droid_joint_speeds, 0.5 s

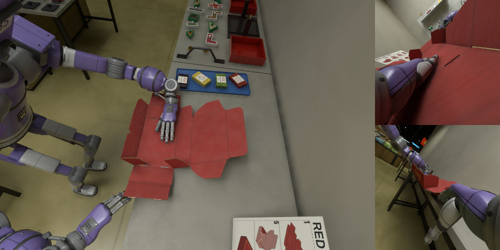R joints 44 43 13 95 102 -77 -62, 508 -290 795, 27 44 -86, 44 74 52, 96, tips 15 -12 123, 21 105 124, 5 105 126, -12 106 121. L joints 91 27 -48 51 111 -72 -85, 627 95 730, 7 -38 -92, -5 92 -39, 29, tips 55 -104 74, 26 -143 97, 4 -153 102, -18 -145 97. Torso joints 279. Base. Camera 739 -380 1528, -2 55 -83, 99 12 6

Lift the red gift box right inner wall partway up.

[0.71, 0.10, -0.47, -0.02, -0.03, -0.25, 0.37, 0.00, 0.000, 0.000, 0.000, 0.000, 0.000, 0.000, 0.000, 0.002, 0.000, 0.000, 0.000, 0.000, 0.00, 0.00, 0.00, 0.00, 0.00, 0.00, 0.00, 0.85, 0.000, 0.000, 0.000, 0.000, 0.000, 0.000, 0.000, 0.000, 0.000, 0.000, 0.000, 0.000, 0.000, 0.000, 0.000, 0.000]
